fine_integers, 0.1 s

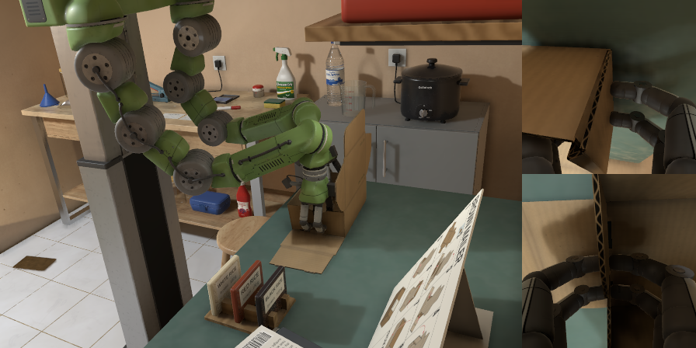R 521 -30 17, 1 0 -100, 1 100 0, 0, tips 18 -9 130, 18 7 130, -18 7 130, -18 -7 130. L 501 180 18, 39 -15 -91, 7 99 -13, 6, tips 19 8 127, 18 -14 128, -18 -14 128, -18 8 129. Base. Camera 911 -1050 672, -43 81 -41, 90 43 -9
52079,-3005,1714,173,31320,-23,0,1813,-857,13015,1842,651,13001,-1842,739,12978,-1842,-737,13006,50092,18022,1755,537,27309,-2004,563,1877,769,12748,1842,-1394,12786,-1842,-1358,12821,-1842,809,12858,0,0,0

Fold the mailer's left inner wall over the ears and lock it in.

52040,-3005,1637,157,31384,-45,185,1813,-1057,13015,1842,851,13001,-1842,939,12978,-1842,-937,13006,50098,18001,1792,586,27317,-2073,0,1882,365,12441,1842,-489,12273,-1842,-258,12221,-1842,-391,12058,9,1,1
